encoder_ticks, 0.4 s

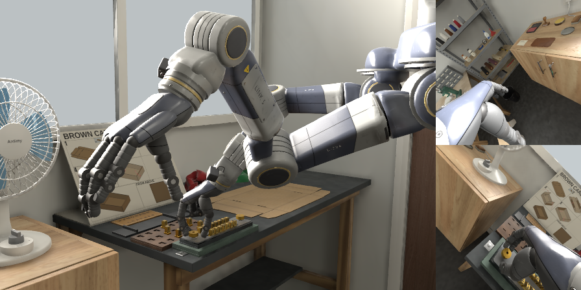R joints 13 83 -110 84 45 -74 103, 541 -36 50, 0 0 -100, 96 -28 0, 29, tips 14 25 124, 24 70 125, 6 70 125, -10 41 63, -22 40 56. L joints -4 70 48 89 -47 -95 -22, 522 457 263, 0 0 -100, -77 -64 0, 96, tips 15 12 123, 21 -106 124, 4 -106 125, -13 -107 122, -28 -104 102. Torso joints 569. Base. Camera 337 976 406, 15 -98 -13, -99 -15 1
2194,2992,795,3009,2566,1208,3220,29,14,25,124,24,70,125,6,70,125,-10,41,63,-22,40,56,2003,2845,2592,3066,1515,967,1799,96,15,12,123,21,-106,124,4,-106,125,-13,-107,122,-28,-104,102,569,0,0,2048

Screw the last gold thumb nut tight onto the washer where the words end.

2233,2993,787,3063,2550,1199,3234,28,15,25,124,23,68,125,6,68,125,-10,41,65,-22,40,58,2003,2845,2593,3068,1515,967,1799,96,15,12,123,21,-106,124,4,-106,125,-13,-107,122,-28,-104,102,569,0,0,2048
